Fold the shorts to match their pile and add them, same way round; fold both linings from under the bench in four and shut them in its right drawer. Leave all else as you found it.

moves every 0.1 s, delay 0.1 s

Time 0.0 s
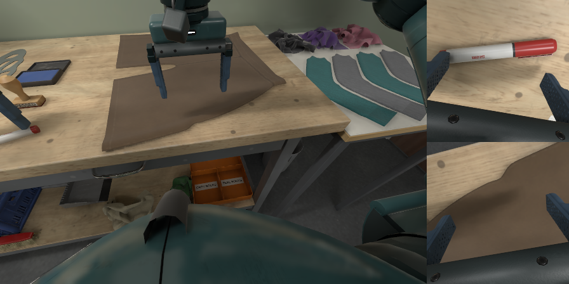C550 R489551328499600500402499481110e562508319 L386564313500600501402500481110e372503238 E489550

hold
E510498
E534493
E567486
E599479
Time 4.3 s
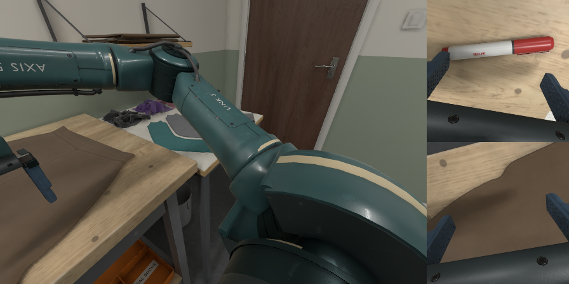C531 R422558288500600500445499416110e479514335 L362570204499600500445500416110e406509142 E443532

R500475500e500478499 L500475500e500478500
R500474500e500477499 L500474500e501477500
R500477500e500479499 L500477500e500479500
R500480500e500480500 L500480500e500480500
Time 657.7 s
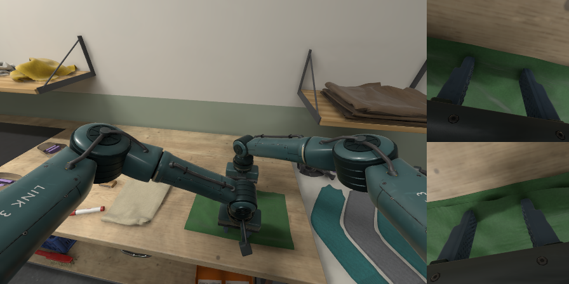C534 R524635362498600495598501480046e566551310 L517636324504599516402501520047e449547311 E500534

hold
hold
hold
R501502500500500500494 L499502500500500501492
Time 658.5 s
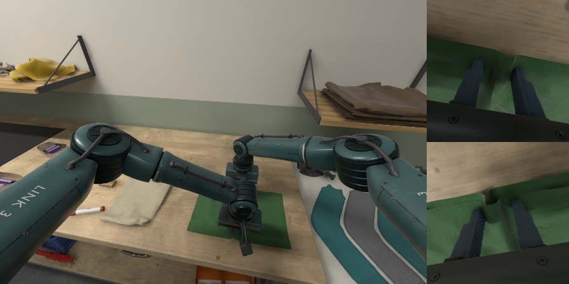C534 R524635362498600495598501481035e566551310 L517636324504599515402501520034e449547311 E500534

hold
R501502499 L499502500
L499502500500500500500
R501502499500500500492 L499502500500500500493
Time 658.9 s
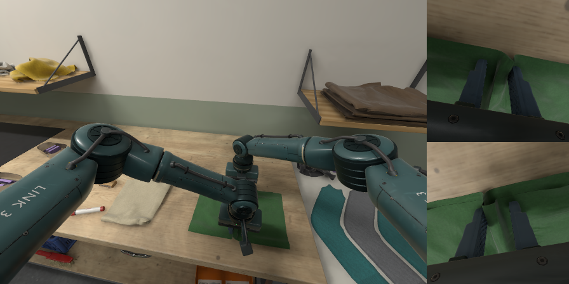C534 R524635362499600495598500481028e566551310 L517636324503599515402500520027e449547311 E500534

hold
R501502500
hold
R501502500499501499493 L499502500500500500493
hold
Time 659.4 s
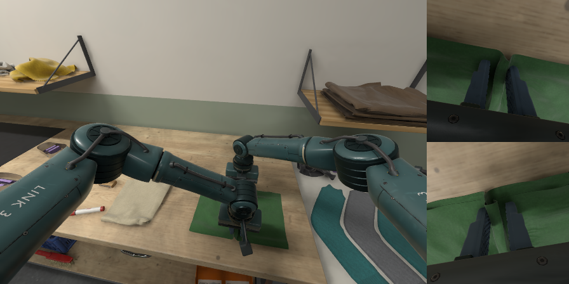C534 R524635362499600495598500481016e566551310 L517636324504599515402500520017e449547311 E500534

hold
R501502499500500500500 L499502500500500501500
R501502499500500500493 L499502500500500501493
R501502500500500500493 L499502500500500500493
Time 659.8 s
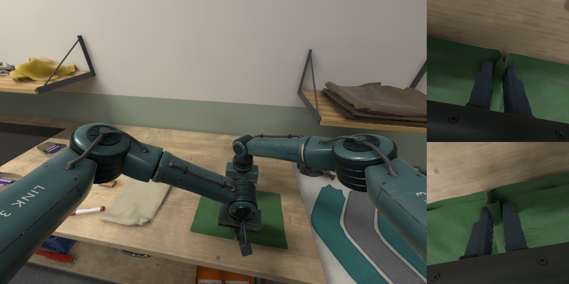C534 R524635362499600495598500480012e566551310 L517636324503599516402500520012e449547311 E500534

R501502500499500500494 L500502500500500500495
R501502500499500500494 L500502500499500500495
R501502500500500500494 L500502500499500500495
hold
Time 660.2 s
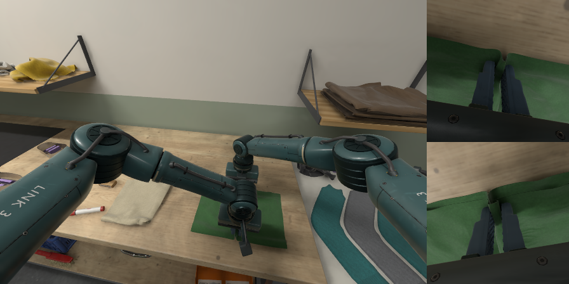C534 R524635362498600495598500480011e566551310 L517636324504599515402500520010e449547311 E500534

hold
hold
hold
R501501500499500499515 L500501500500500500516
R501500500 L500500500
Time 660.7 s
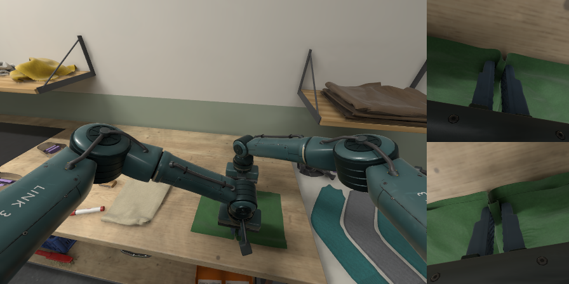C534 R524635362499600495598500480016e566551310 L517636324504599515402500520010e449547311 E500534

R500499500500500500500 L500499500
R500498499 L500498500
R500498500 L500498500
hold
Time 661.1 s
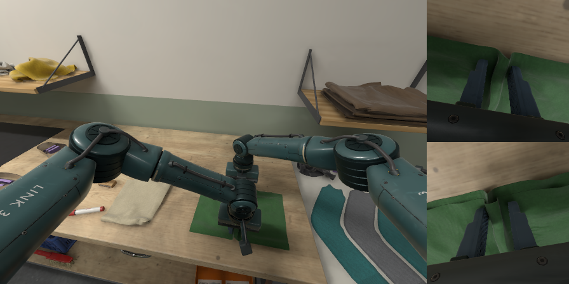C534 R524635361499600495598500480026e566551310 L517635324504599515402500520026e449546311 E500534

hold
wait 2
R499500500500500500503 L499500500
R498500500 L498500500
R498500500 L497500500
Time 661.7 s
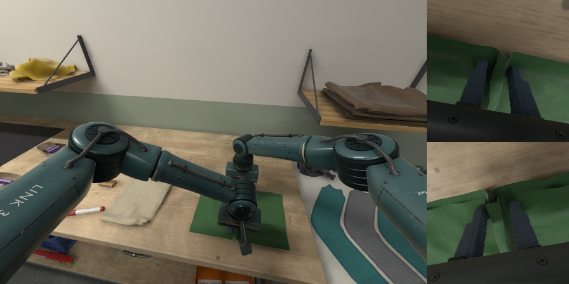C534 R524634361499600495598500480029e566551310 L516635324504599515402500520026e448546311 E500534

R498500500
R498501500 L499502500
R499503500 L500503500
R500504500 L500503500
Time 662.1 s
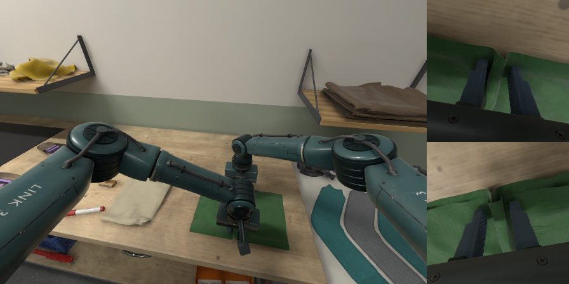C534 R523635361499600495598500480029e565551310 L515635324504599515402500520026e448546311 E500534

R500503500 L500503500
R500503500500500500497 L500503500500500501503
L500503500500500501503
L500503500500500500497
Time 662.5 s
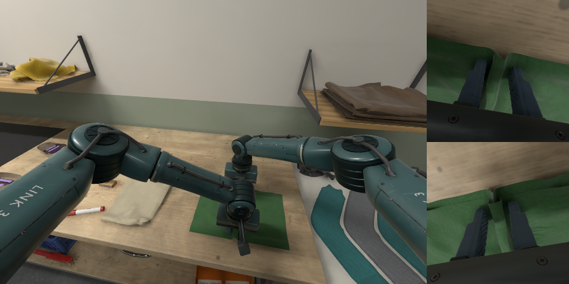C534 R523635362499600495598500480026e565552310 L516636324503599516402500520029e448547311 E500534

hold
hold
hold
R501502500500500500496 L500503500500500501496
hold
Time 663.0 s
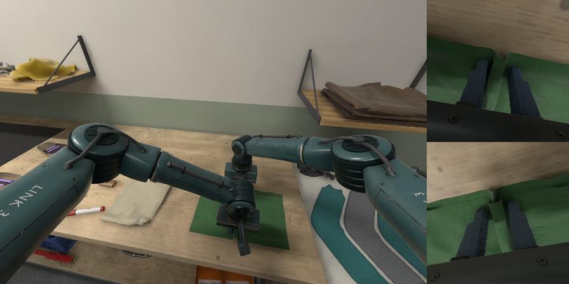C534 R523635362499600495598500480026e565552310 L516636324504599516402501520026e448547311 E500534

L499502500
hold
R501502500499500499493 L499502501500500500493
hold
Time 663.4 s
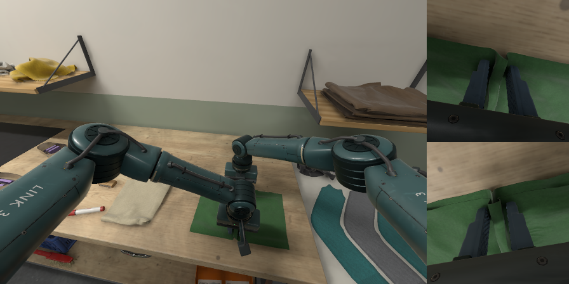C534 R523635362498600495598501480018e566552310 L516636324503599516402500520018e448547311 E500534

hold
hold
R501501499500500500492 L499502500500500501492
R500501500500500500492 L499502500500500500492
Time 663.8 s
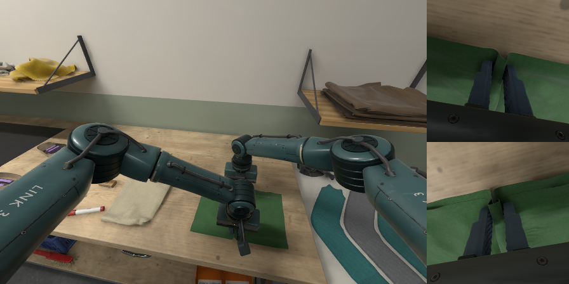C534 R523635362499600495598500480012e565552310 L516636324503599516402500520010e448547311 E500534

R500502500500500500494 L500502500500500500495
R500502500500500500494 L500502500500500500495
R501501500500500500494
hold
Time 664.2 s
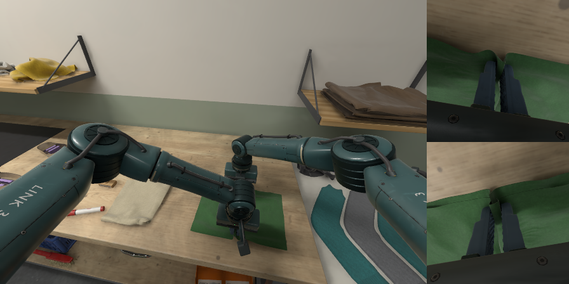C534 R523635362499600495598500480011e566552310 L516636324503599516402500520008e448547311 E500534

hold
hold
R500500500499500500513
R500499500
R500499500500500500500
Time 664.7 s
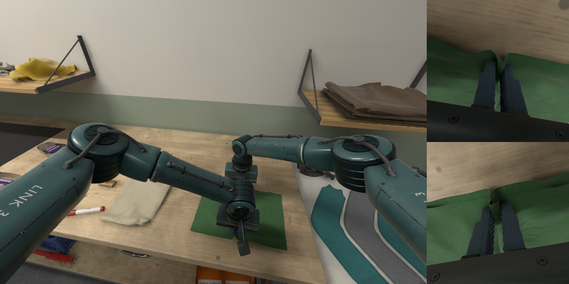C534 R523635362499600494598500480011e565552310 L516635324503599516402500520008e448547311 E500534

R500498500
hold
R500499502
R501500506
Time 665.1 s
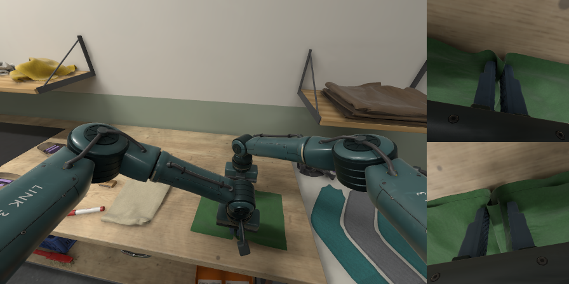C534 R523634362499600495598500480024e566551310 L515635324503599516402500520008e448547311 E500534

R501500510
R501500512 L500502500499500500500
R502500513
R501501513
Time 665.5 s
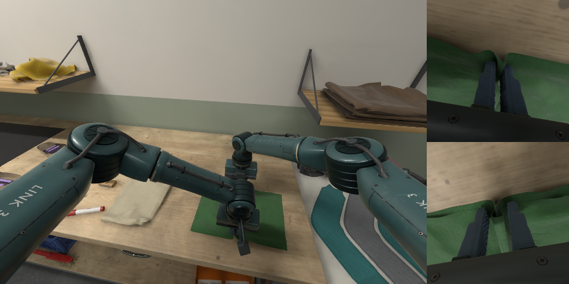C534 R524634366499600494598500480024e561554310 L515636324503599515402500520003e448547311 E500534

R501501512500500500496
R501501507
R501501503
hold
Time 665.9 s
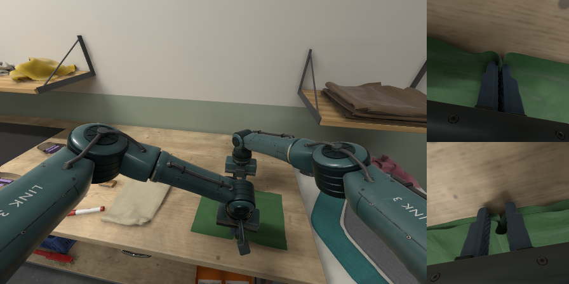C534 R524635370499600494598500480020e557556310 L515636324503599515402500520003e448547311 E500534

R500501500
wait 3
R500502500
hold
R500502500
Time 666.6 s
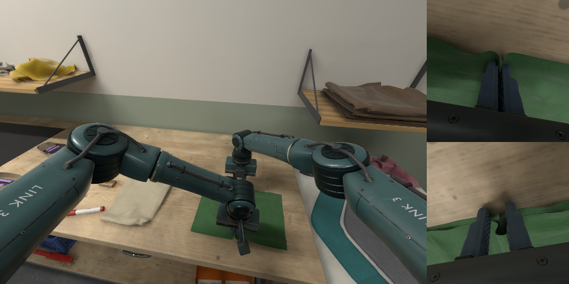C534 R524635370499600494598500480020e557556310 L515636324503599515402500520003e448547311 E500534

hold
hold
hold
R500501500500500500497
hold
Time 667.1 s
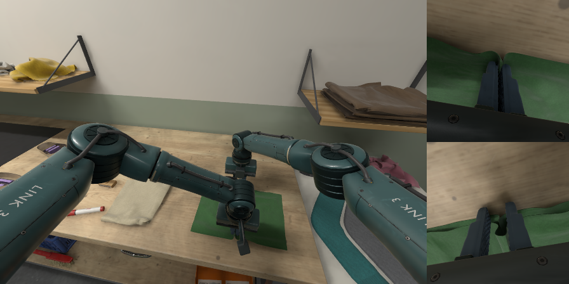C534 R524635370499600495598500480017e557556310 L515636324503599515402500520003e448547311 E500534

hold
R501500501
R501500501500500500497
R500500500
hold
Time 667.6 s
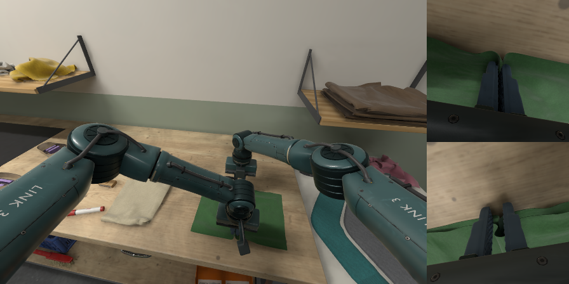C534 R524635370499600495598500480014e557556310 L515636324503599515402500520003e448547311 E500534

hold
R500500500500500500493
R500500500500500500493
hold
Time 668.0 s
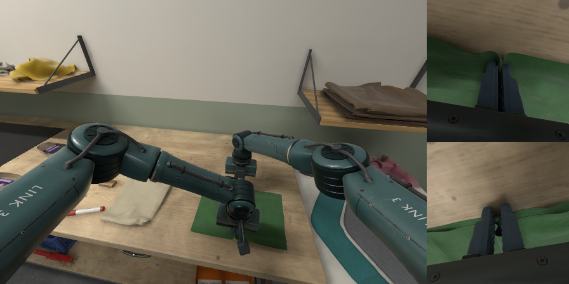C534 R524635370499600495598500480004e557556310 L515636324503599515402500520003e448547311 E500534

R500500501500500500495
hold
hold
hold
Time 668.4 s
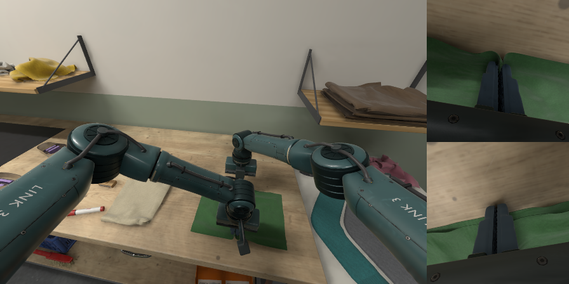C534 R524635370499600495598500480002e557556310 L515636324503599515402500520003e448547311 E500534

hold
R500496499 L500497499
R500491499 L500492499
R500488499 L500488499
R499488499 L499488499
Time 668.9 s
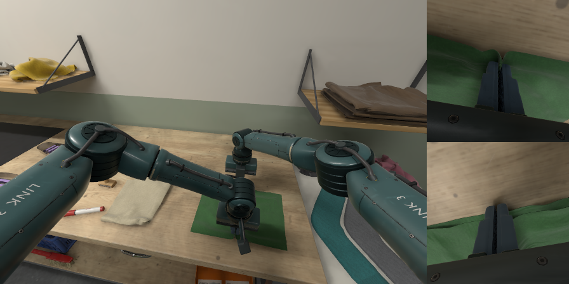C534 R524632369499600495598500480002e559554310 L515633323503599515402500520003e447545311 E500534

R499488498 L499488500500499500500e499490501
R500488498 L499487500
R500484498e505486502 L499484498
R498481496 L499481496
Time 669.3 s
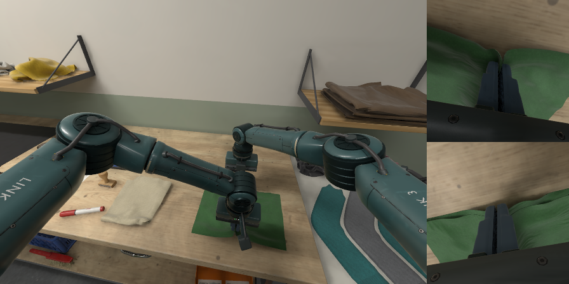C534 R524627369499600495598500480002e561551310 L515627323503599515402500519003e446542311 E500534

R498478495 L498479495
R499478495 L498479495
R499479495 L498479495
R499479495 L498479495e498483498
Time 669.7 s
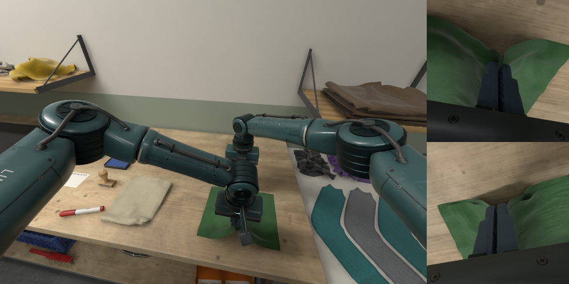C534 R523616366499600495598500481002e565543310 L514617321503599515402500519003e443535311 E500534

R499479496 L498479495e497483498
R499480495499501500500 L497480495500501501500
R498481495500504500500 L492482498500504500500
R498484495500507500500 L488484499500507500500
